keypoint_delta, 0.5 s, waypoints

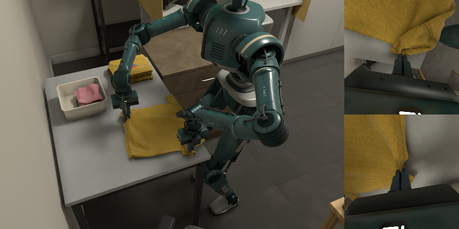R -204 945 1012, 0 100 1, -96 1 -29, 4. L 74 953 824, -2 100 7, 93 -1 38, 3. Base. Camera 988, 0 68 73, 100 0 0

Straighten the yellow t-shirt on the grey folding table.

R490498494493500497502499499 L489501496513499503487499492
